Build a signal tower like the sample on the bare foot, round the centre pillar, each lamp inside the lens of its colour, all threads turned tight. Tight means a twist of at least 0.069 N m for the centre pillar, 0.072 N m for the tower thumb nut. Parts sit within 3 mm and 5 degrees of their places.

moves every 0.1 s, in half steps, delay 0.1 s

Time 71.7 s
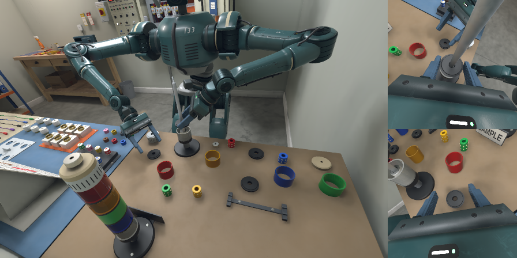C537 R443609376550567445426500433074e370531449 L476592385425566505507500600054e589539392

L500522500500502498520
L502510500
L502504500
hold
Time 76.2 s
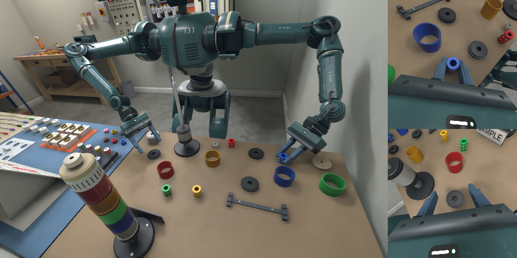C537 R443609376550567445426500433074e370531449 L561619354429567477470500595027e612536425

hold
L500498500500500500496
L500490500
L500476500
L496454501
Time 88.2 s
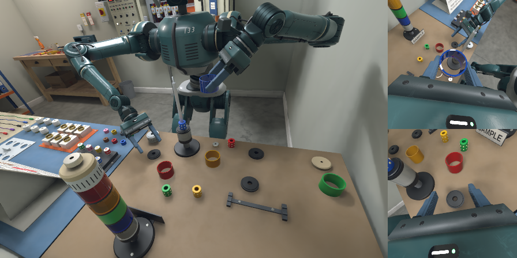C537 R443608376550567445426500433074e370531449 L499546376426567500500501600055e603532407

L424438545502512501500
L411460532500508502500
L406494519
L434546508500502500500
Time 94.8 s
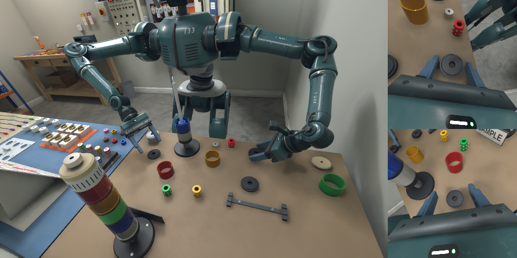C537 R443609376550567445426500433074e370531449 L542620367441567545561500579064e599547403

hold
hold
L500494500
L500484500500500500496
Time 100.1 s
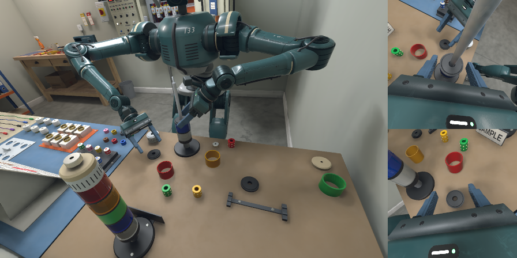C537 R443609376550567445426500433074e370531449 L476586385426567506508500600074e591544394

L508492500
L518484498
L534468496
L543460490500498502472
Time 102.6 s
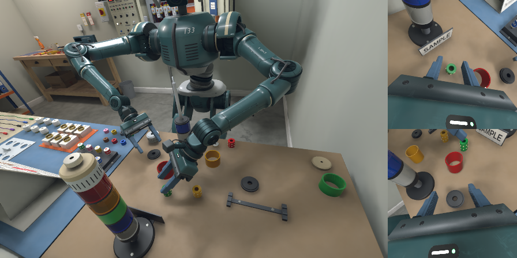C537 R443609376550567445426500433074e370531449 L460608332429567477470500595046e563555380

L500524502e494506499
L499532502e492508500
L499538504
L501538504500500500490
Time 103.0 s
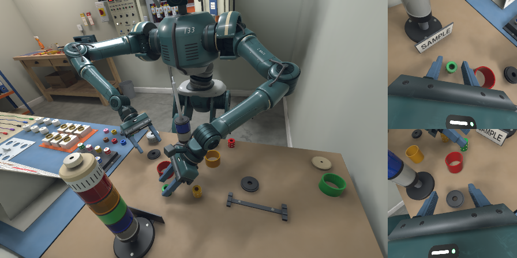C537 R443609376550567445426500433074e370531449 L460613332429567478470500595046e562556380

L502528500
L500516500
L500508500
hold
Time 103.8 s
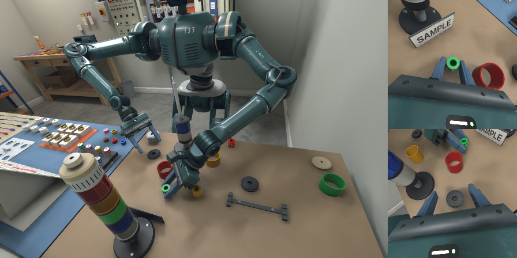C537 R443609376550567445426500433074e370531449 L460619332429567477470500595027e561559381

hold
hold
L500490500500500500495
L500476500
L500454502
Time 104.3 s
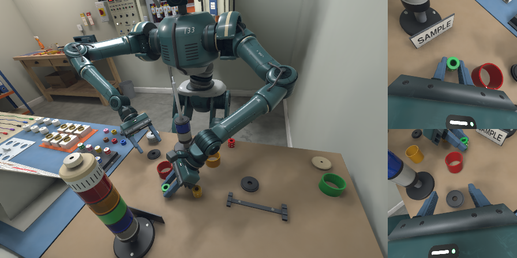C537 R443609376550567445426500433074e370531449 L460617332429567477470500595027e562559381

L504436507
L511422520500504500500
L520418539502510500500
L527416553502512500500
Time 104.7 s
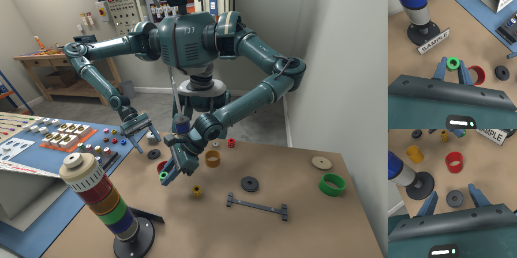C537 R443609376550567445426500433074e370531449 L462601337429567480473500596027e568551381

L531418560500514500500
L531420562500514500500
L531418562502514500500e548462521
L531418562502514500500e547464524
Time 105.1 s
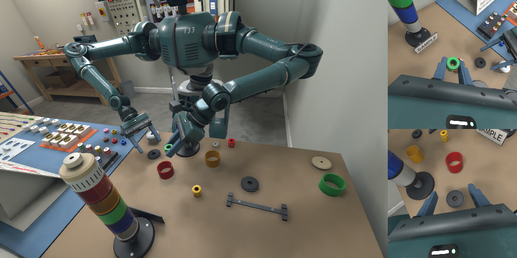C537 R443609376550567445426500433074e370531449 L469583350427567486482500598027e579543385

L534420564500514500500e541468525
L534418564500514502500e540472528
L533418562502514501500e540472528
L531418562502514500500
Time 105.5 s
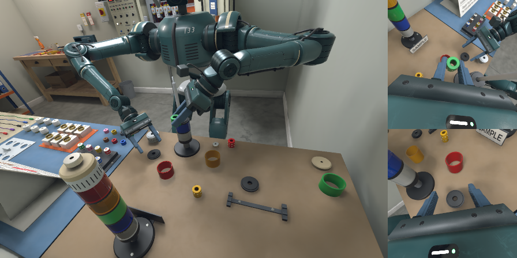C537 R443608376550567445426500433074e370531449 L477566363426567494491500600027e589537391

L532418564500516500500
L532418564500516500500
L531420560502514501500
L530428555502512501500
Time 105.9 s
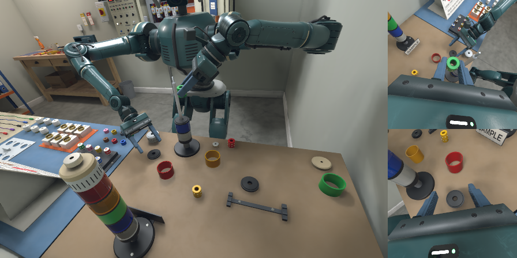C537 R443609376550567445426500433074e370531449 L484549376426567501502500600027e594532397

L525438545500510500500
L516456533500508500500
L509474520500506500500
L504490509
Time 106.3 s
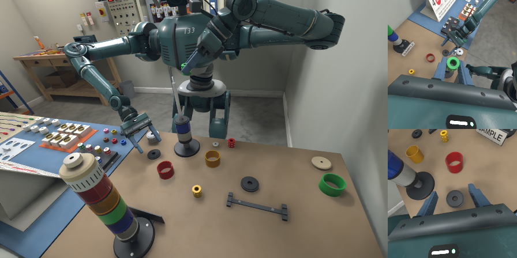C537 R443609376550567445426500433074e370531449 L488540384426567505507500600027e596530399

L500496502
hold
hold
L490500500
L478500501
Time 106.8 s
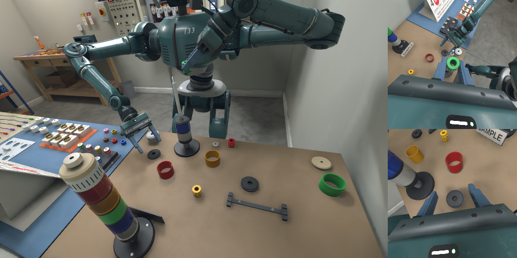C537 R443609376550567445426500433074e370531449 L488539384426567506508500600027e596530398

L459498502
L445500503
L451508503
L467520502
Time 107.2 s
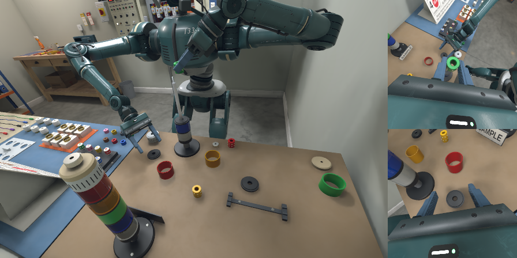C537 R443609376550567445426500433074e370531449 L479539385426567506508500600027e588529391

L484528502e495502495
L496534501e507504504
L500536500
L500540500
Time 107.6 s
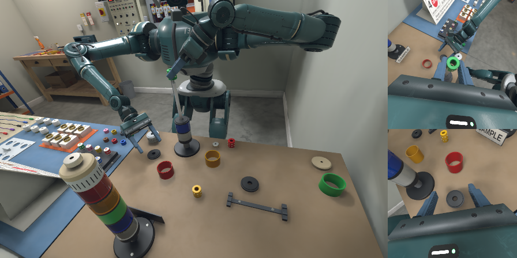C537 R443609376550567445426500433074e370531449 L476545385426567506508500600027e588530391

L500554500
L502568500
L502582500
L500588500
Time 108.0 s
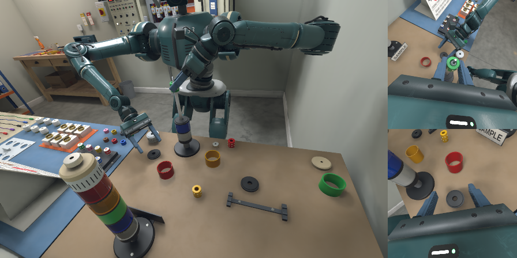C537 R443609376550567445426500433074e370531449 L476558385426567506508500600027e590535393

L500588500
L502582500
L502566500
L502550500
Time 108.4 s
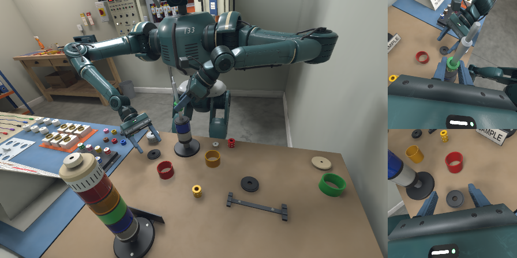C537 R443609376550567445426500433074e370531449 L476576385426567506508500600027e591541394

L502532500
L502522500500500500519
hold
L502504500
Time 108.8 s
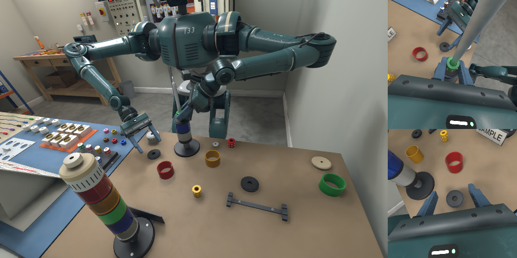C537 R443609376550567445426500433074e370531449 L476582385426567506508500600027e591542394

hold
hold
hold
L500498500
L506492501
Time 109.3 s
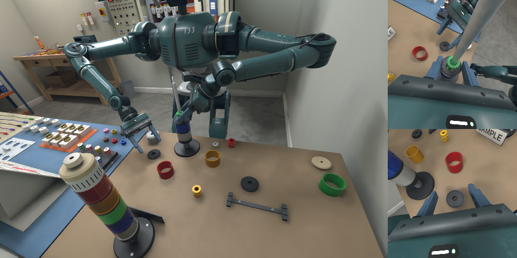C537 R443609376550567445426500433074e370531449 L476582385426567506508500600046e591542394

L518482498
L536468495
L554460493501496498528
L571472479508482490500
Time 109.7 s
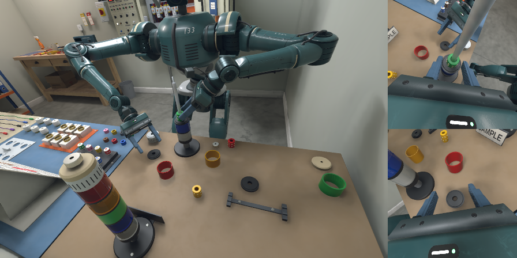C537 R443609376550567445426500433074e370531449 L481577384426567506508500600046e597539400

L582494464516466482500
L585514453521454476500
L586530446523446474500
L585536445521440474500
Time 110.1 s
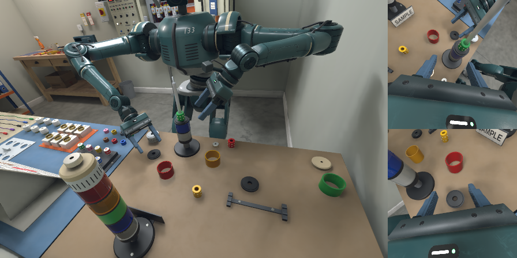C537 R443609376550567445426500433074e370531449 L499577376436576495480489597074e604536409

L585536445519438475500
L586536446515438476500
L586534446513438476500
L586534448509436479500
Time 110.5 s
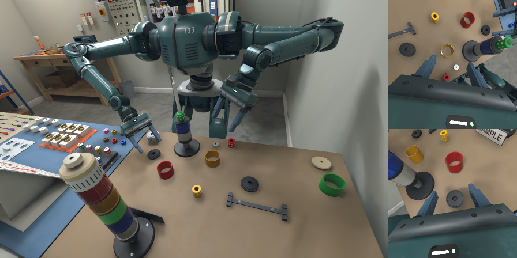C537 R443609376550567445426500433074e370531449 L517585365456588481437485576074e607536413

L586532446506434480500
L584532449504434481500
L584530449500434482500
L584530449496434482500
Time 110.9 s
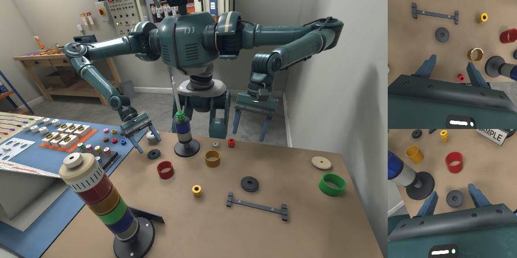C537 R443609376550567445426500433074e370531449 L535592353481593469407494537074e607536414

L584530449492434483500
L587530450488434484500
L585528451484436483500
L585526451480436484500e489504480
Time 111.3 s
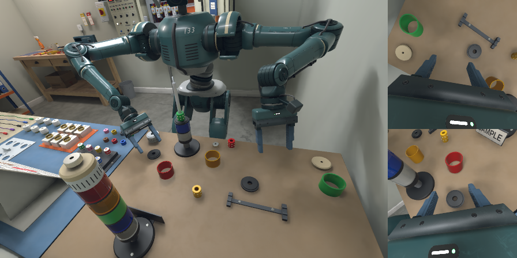C537 R443609376550567445426500433074e370531449 L554598342510591461401506489074e606538411

L585524451476438485500e489504478
L585524451472440486500e487506479
L585524451468442487500
L579522454466448488500
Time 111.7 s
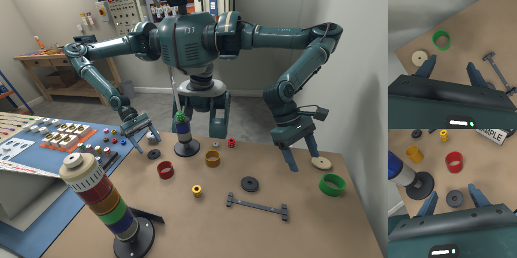C537 R443609376550567445426500433074e370531449 L572604332538581456417509445074e602539406

L569520461468454487500
L549514472475468492500
L531508482484480494500
R500500500 L515504492493490498500
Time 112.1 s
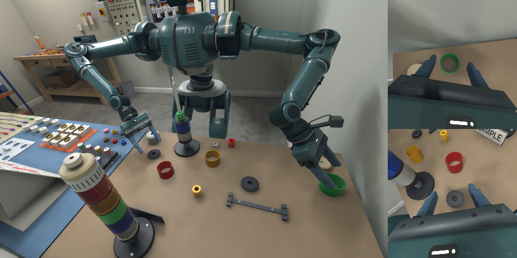C537 R443609376550567445426500433074e370531449 L584607324556569455436502423074e599542403

hold
L500500500500500500500
hold
hold
L500506500
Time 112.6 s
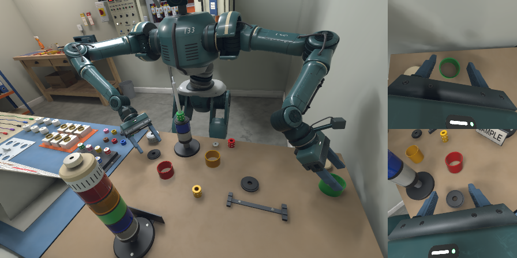C537 R443609376550567445426500433074e370531449 L586607323559567455439500421074e599543402

L500512500
L500524500
L500534502
L500540502
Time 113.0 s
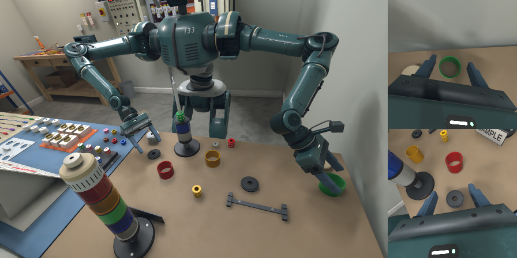C537 R443609376550567445426500433074e370531449 L586611323559567455439500421074e598543401

L500536500500500500490
L500528500
L500518500500500500484
hold
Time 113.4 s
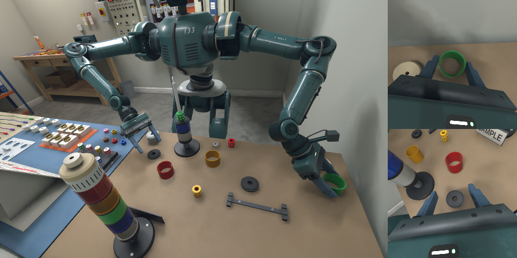C537 R443609376550567445426500433074e370531449 L586618323559567455439500420055e596546400

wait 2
L500500500500500500497
L500492500
L498478500
L496452501500502500500
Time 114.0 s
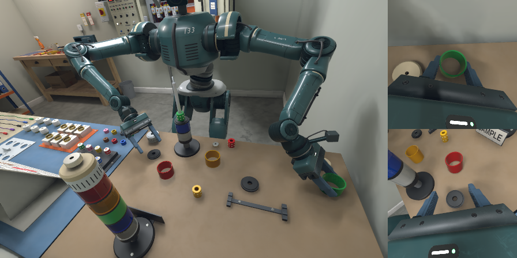C537 R443609376550567445426500433074e370531449 L586616323559567455439500420055e597546400

L491434504500508500500
L472430513500522500500
L456438523500534500500
L444446526500542500500
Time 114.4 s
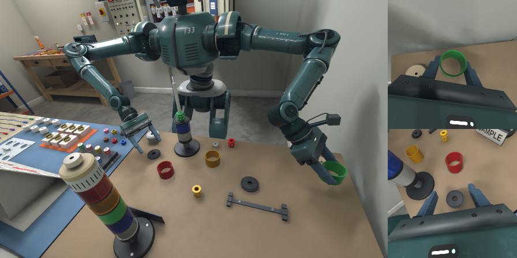C537 R443609376550567445426500433074e370531449 L582604326554567449431500428055e600542404

L439452529500546500500
L437454529500546500500
L437456529500546500500
L438458531500546500500
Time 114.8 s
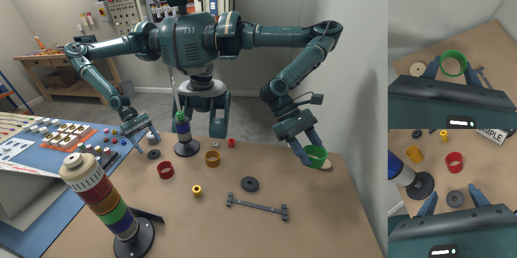C537 R443609376550567445426500433074e370531449 L567592333531567432409500458055e608537415

L436456532500546500500
L436456534500548500500
L436456534500548502500
L436456534500546502500
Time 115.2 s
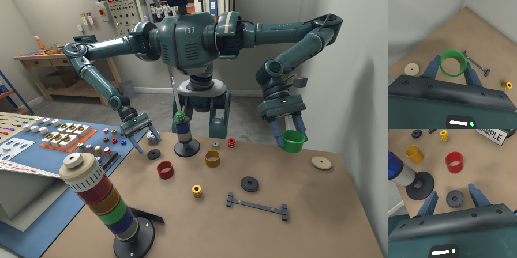C537 R443609376550567445426500433074e370531449 L555584339509567426401500488055e611534421

L436454534500546500500
L437456536500546500500e510498526
L437456536500546500500e508502523
L435456538500548500500e504500518
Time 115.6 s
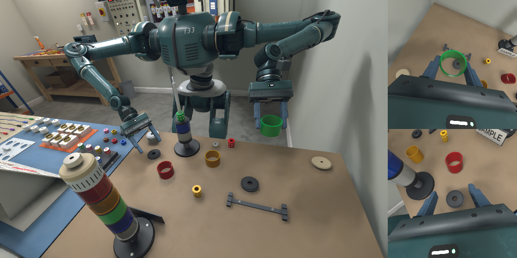C537 R443609376550567445426500433074e370531449 L540573348481567428403500526055e614533429

L435456538500548500500e502500510
L437454538500546500500
L438454540500546500500
L438456540500548502500
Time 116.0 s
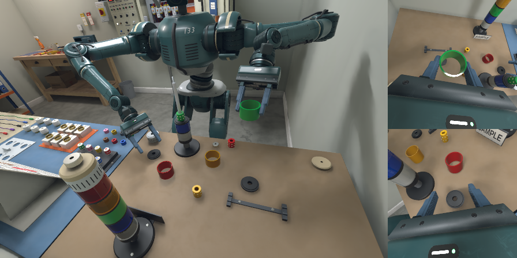C537 R443609376550567445426500433074e370531449 L527564356458567439418501557055e614533430

L438456540500548502500
L438456542500548500500
L438456544500548500500
L438456544500546500500
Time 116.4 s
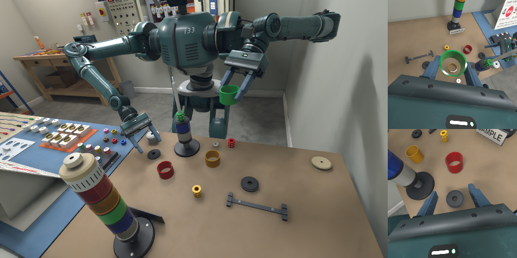C537 R443609376550567445426500433074e370531449 L513554365439567458443500582055e612533424

L440454543500546500500
L440454543502546500500
L440456543502548500500
L443456545500548502500
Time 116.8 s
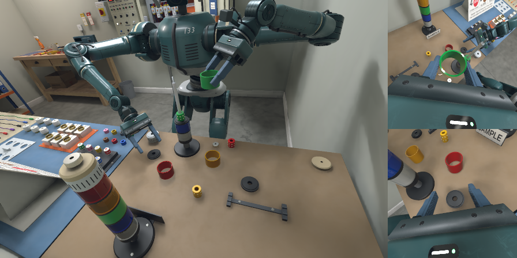C537 R443609376550567445426500433074e370531449 L501544375429567481475500597055e606532412

L443456545500546502500
L434458541500540500500e449482432
L422466533500534500500
L415494522500520500500
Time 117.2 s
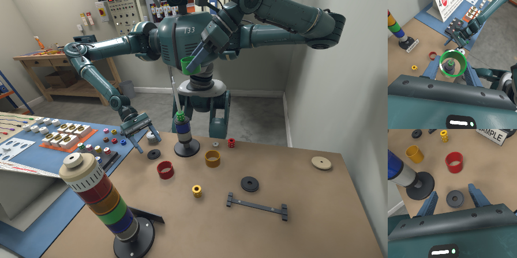C537 R443608376550567445426500433074e370531449 L489536383426567501502500600055e598531401

L420526511
L451564503
L482592502
L500608500
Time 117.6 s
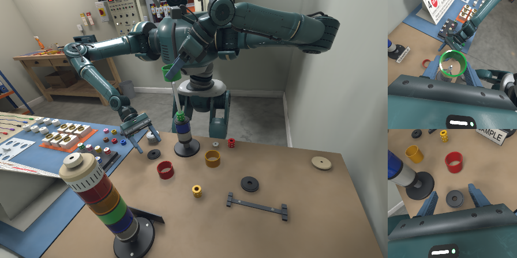C537 R443609376550567445426500433074e370531449 L475547385426567506508500600055e588532391

L504608499
L502596500
L502582500e508516508
L502558501e503508505
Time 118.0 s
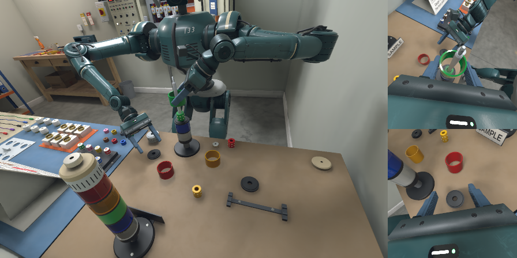C537 R443609376550567445426500433074e370531449 L475566385426567506508499600055e590538393

L502534500e503508503
L500514500
hold
L500500500
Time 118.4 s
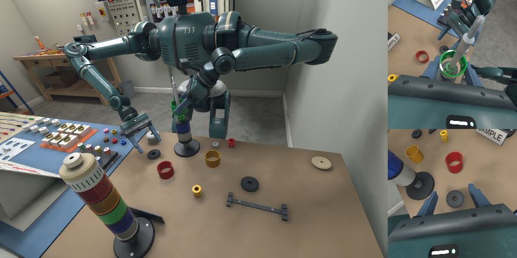C537 R443609376550567445426500433074e370531449 L476573385426567506508500600055e591540393

hold
L500502500
R500506500 L500510500
R500514500 L498522500
R500526502 L498534500
R500534502 L500540500
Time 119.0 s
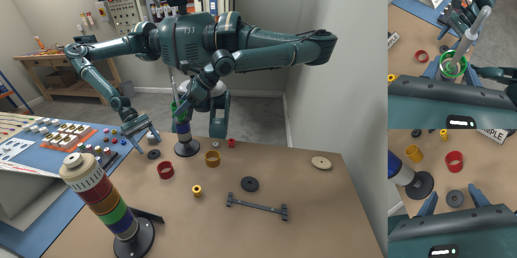C537 R443611376550567445426500433074e370534449 L475576385426567506508500600055e591541393

R499540502 L500534500
R498538500500500500490 L500522500498500500519
R500528500 L500512500
R500518500
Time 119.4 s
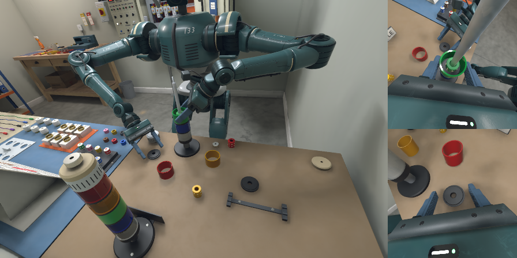C537 R443619377550567445426500433069e370541450 L475582385426567506508500600065e591543394

R500508500
R500502500
R500502500500500500488
hold
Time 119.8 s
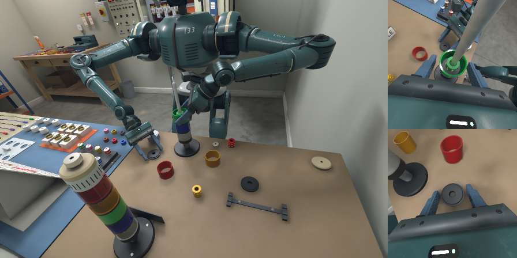C537 R443620377550567445426500432060e370542450 L475582385426567505508500600074e591543394

hold
hold
R502502500502500500496
hold
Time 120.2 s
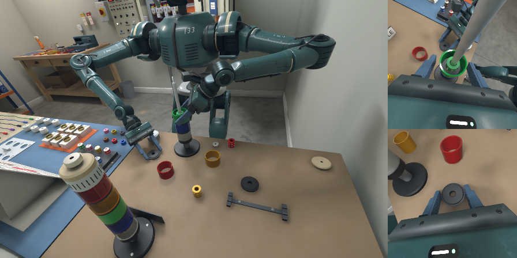C537 R443620377550567445426500433055e370542450 L475582385426567505508500600074e591543394

L504496501
L512490499
R500496500 L526476498
R500486500 L542462496
